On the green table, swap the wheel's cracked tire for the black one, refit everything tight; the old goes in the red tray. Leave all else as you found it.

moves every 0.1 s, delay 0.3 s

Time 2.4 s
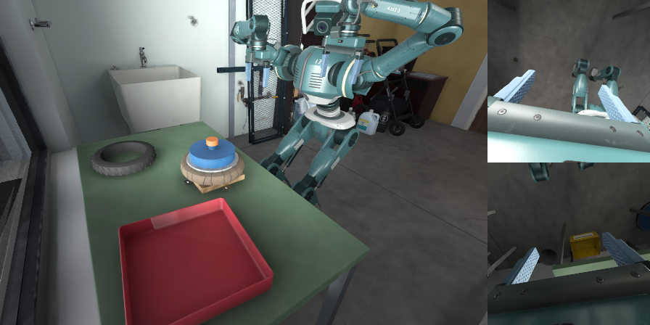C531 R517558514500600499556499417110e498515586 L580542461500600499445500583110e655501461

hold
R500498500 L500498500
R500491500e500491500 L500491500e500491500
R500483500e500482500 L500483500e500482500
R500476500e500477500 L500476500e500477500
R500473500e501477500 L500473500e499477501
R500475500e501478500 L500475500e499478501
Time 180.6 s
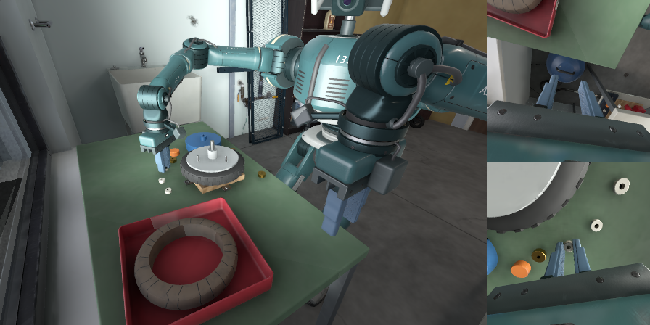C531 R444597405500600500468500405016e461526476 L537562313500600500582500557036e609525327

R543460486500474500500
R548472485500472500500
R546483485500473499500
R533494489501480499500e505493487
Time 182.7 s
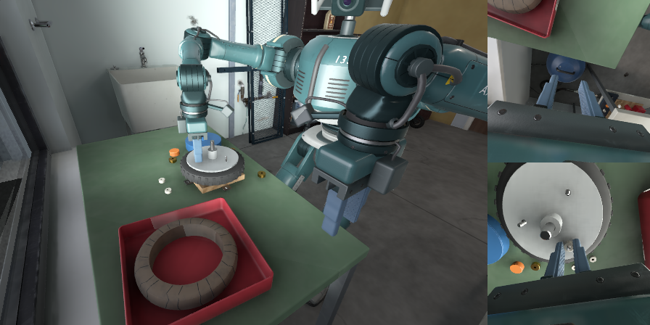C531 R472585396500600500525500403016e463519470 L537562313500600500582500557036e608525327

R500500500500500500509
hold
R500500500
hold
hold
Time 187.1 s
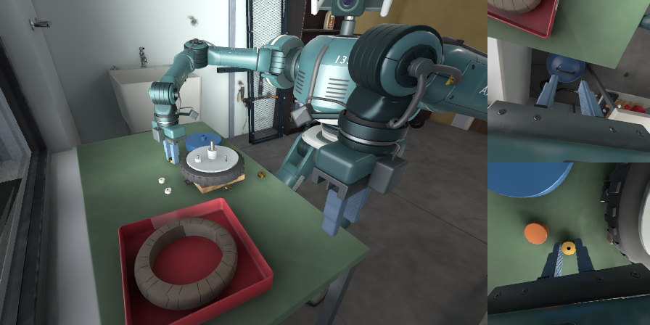C531 R447599419500600500574500433022e459528491 L537562313500600500582500557036e608525327

R528460474500481500500
R534467469501477500500
R537474466500476499500
R535482468500477499500
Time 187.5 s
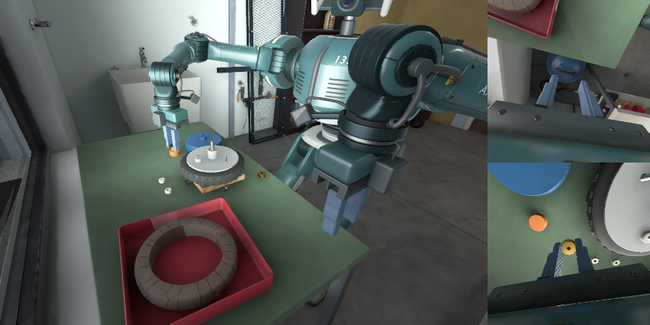C531 R452583413499600500583500444022e460520487 L537562313500600500582500557036e608525327

R529489473500480500500
R520496482500486500500
R511501490500493500500
R504503496
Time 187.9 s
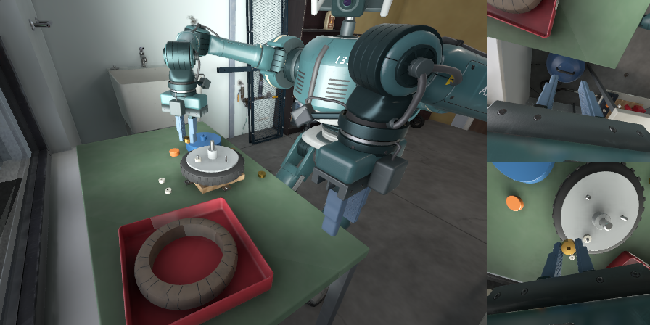C531 R468573400500600500597500475022e463516473 L537562313500600500582500557036e608525327

hold
hold
hold
R500506501500496499500
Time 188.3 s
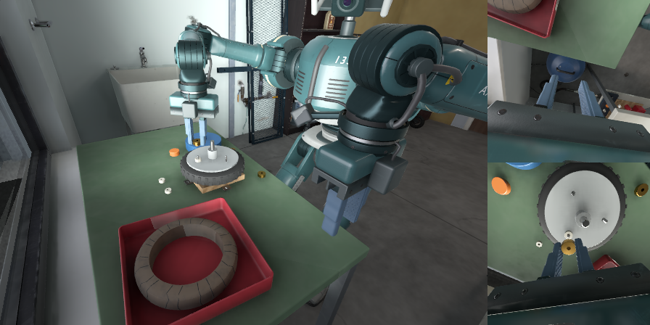C531 R472573396500600500599500485022e464517470 L537562313500600500582500557036e608525327

R499513500500491499500
R499518500500491500500
R499519500500494501500
R500516500
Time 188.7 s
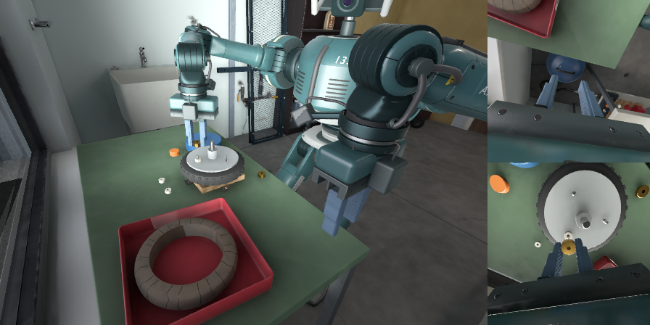C531 R472575396501600500600500491022e463518471 L537562313500600500582500557036e608525327

R500511500
R500506500
Re500497501
hold
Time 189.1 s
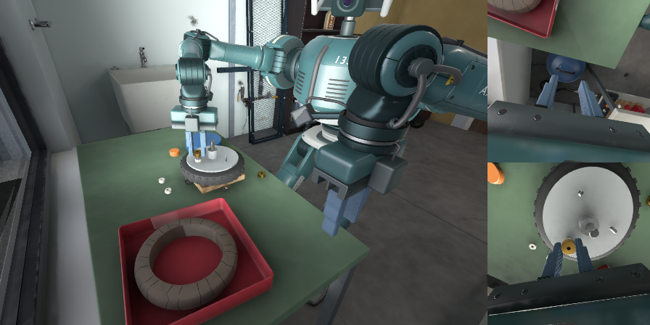C531 R472582396500600500600500496022e463521470 L537562313500600500582500557036e608525327

hold
R500501500500523500500
R500501500499546500500
R500501500499556500500
